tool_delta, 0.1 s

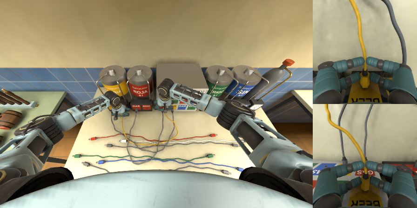R 48 604 372, 0 100 4, -100 0 -3, 1, tips 19 -8 108, 19 9 108, -19 15 109, -19 -13 106. L -251 689 370, -1 100 5, -100 -1 0, 1, tips 19 9 109, 19 -8 108, -19 -15 108, -19 15 108. Base. Head 0 56. Camera 717, 0 83 56, 100 0 0

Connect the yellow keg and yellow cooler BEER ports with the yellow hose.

R492499500500501500499t500514488i500480480m500478480r500518485 L491501500500500500499t500486487i500520481m500520482r500480482
